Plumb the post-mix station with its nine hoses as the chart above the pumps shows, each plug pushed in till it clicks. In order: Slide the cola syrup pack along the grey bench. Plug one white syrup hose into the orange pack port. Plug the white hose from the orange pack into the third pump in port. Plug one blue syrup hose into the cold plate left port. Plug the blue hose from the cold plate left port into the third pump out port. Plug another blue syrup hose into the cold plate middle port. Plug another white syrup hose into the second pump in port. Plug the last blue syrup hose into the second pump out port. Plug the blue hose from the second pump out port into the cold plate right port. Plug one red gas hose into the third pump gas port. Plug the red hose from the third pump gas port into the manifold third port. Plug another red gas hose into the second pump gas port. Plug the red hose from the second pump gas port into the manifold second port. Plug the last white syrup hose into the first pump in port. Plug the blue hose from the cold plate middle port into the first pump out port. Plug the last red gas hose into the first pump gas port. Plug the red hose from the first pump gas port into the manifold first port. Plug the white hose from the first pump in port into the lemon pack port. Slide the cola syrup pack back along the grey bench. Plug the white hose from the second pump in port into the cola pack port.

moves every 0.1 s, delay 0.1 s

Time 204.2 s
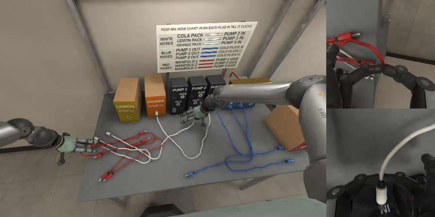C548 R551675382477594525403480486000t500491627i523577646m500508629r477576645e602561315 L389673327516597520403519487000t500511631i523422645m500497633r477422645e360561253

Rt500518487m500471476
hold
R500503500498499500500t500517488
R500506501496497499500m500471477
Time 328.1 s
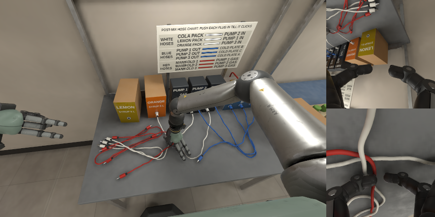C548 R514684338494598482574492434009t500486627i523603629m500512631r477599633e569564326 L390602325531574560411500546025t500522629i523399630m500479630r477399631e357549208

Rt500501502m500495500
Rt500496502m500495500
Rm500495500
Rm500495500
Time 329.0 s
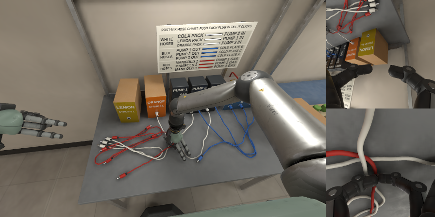C548 R514684337494598482575492434000t500488626i523600632m500502630r477599632e569564326 L390602325531574560411500546025t500522629i523399630m500479630r477399631e357549208

Ri500494505m500496498r500494504
Ri500494505r500494504
Ri500493504
Rt500501501i500497502r500494504
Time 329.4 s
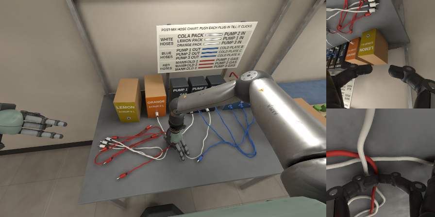C548 R514684337494598482575492434000t500488626i523593637m500502630r477591638e569564326 L390602325531574560411500546025t500522629i523399630m500479630r477399631e357549208

Ri500498501r500494504
Ri500495503r500495503
Ri500495503
Ri500495503
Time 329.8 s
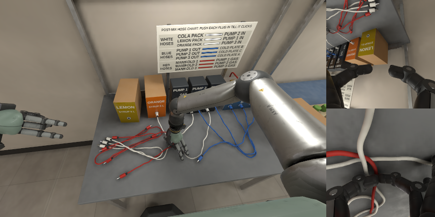C548 R514684337495598482574492434000t500488626i523590639m500502630r477586642e569564326 L390602325531574560411500546025t500522629i523399630m500479630r477399631e357549208

Ri500495503r500498501
hold
Rt500503500i500496502m500493495r500499500
R502499498t500509497i500497501m500484488r500502499
R502495498t500516491i500497502m500475477r500501499
R502492498t500519488i500494503m500472473r500498501
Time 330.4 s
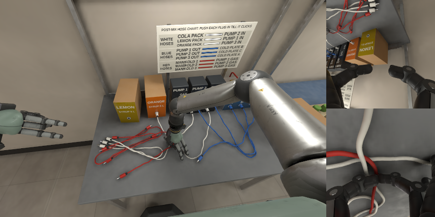C548 R515684337495598481574491434000t500489626i523588640m500501630r477584642e569564326 L390602325531574560411500546025t500522629i523399630m500479630r477399631e357549208

R502491498i500494503r500496502
Rt500519487i500494503m500472473r500495502
R501498499i500495502r500496502
Rm500471473r500497501
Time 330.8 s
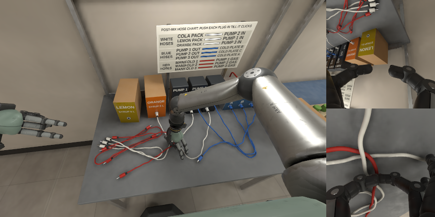C548 R515681337495598481574491434000t500490627i523582643m500501629r477581643e570562326 L390602325531574560411500546025t500522629i523399630m500479630r477399631e357549207

Rr500498501
Ri500499501m500474474
Rt500518488m500475476
hold
Rt500516489i500496502m500478478r500497501
Rt500512492i500493503m500483484r500493503
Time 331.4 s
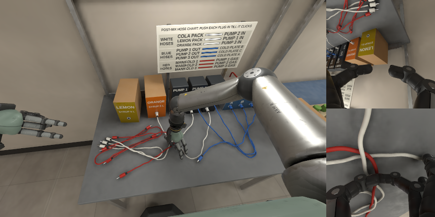C548 R515681337495598481574491434000t500490628i523578645m500501630r477578645e570562326 L390602325531574560411500546025t500522629i523399630m500479630r477399631e357549207

Rt500508493i500493503m500486487r500493503
Rt500512491i500496502m500477481
Rt500517486i500499500m500471472r500501500
Rt500518487i500501499m500471473r500504498
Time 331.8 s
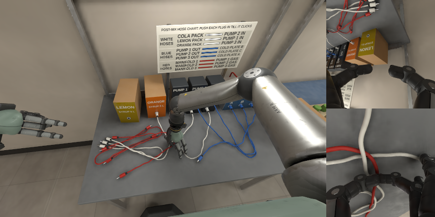C548 R515681337495598481574491434000t500490627i523575647m500502629r477571648e570562326 L390602325531574560411500546025t500522629i523399630m500479630r477399631e357549208

R501499499t500517487i500502499r500505498
R501496499t500511492i500509496m500482484r500511495
R501493499t500498498i500517491m500502496r500518491
R501491499t500491502i500522487m500516501r500519489
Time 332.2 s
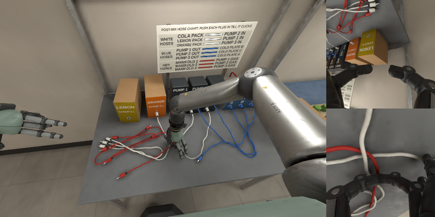C548 R515680337495598481574491434000t500490627i523580644m500501630r477580644e570561326 L390602325531574559411500546025t500522629i523399630m500479630r477399631e357549207

R501491500t500489502i500517488m500517501r500515490
R501493500i500512491r500511492
R500496499t500495501m500507501r500509493
Ri500504497m500502501
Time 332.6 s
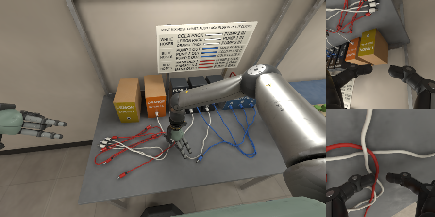C548 R515677337495598481574491434019t500481628i523601631m500517630r477599633e571559326 L390602325531574560411500546025t500522629i523399630m500479630r477399631e357549207

hold
R501499499
hold
R502498498t500499501m500501500
R505496495501505500500t500495501m500505500
R508493493501509501500t500492501m500508500
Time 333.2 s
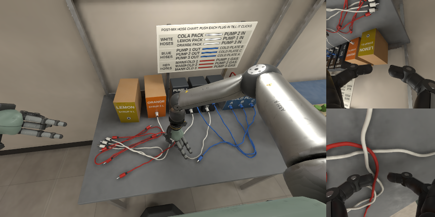C548 R515677337495598481574491434021t500480629i523602630m500518631r477602630e572559326 L390602325531574560411500546025t500522629i523399630m500479630r477399631e357549207

R509493492501510501500t500489500m500511500
R508494493501509501500t500489501m500510500
R505496495
R502498498500502500500
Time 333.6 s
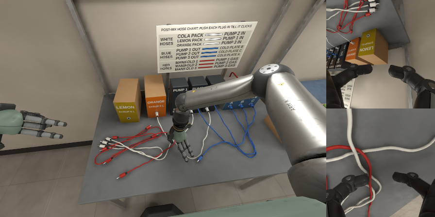C548 R517674334491598483565493424041t500470629i523602630m500529631r477602630e579558325 L390602325531574560411500546025t500522629i523399630m500479630r477399631e357549207

Rt500498500
Rt500500499
Rt500500499
hold
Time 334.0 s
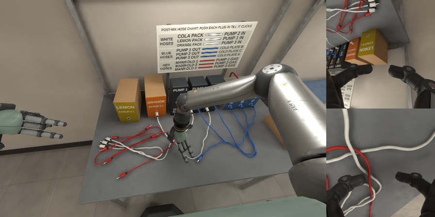C548 R518674333491598484563493423049t500466629i523602630m500532631r477602630e580558325 L390602325531574560411500546025t500522629i523399630m500479630r477399631e357549207

hold
hold
Rt500500501
Rt500495507m500506506
Rt500484515m500520514
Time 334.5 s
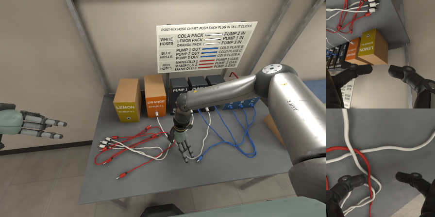C548 R518674333491598484563493423049t500466629i523602630m500532631r477602630e580558325 L390602325531574560411500546025t500522629i523399630m500479630r477399631e357549207

Rt500471516m500529515
Rt500465510m500531510
Rt500475504m500522503
Rt500484499m500513500
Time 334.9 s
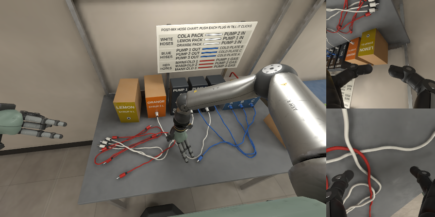C548 R518674333491598484563493423113t500435647i523602630m500566647r477602630e580558325 L390602325531574560411500546025t500522629i523399630m500479630r477399631e357549207

hold
Rt500497499
R500499500t500501500m500498500
R498498502501498501500t500505500m500494500
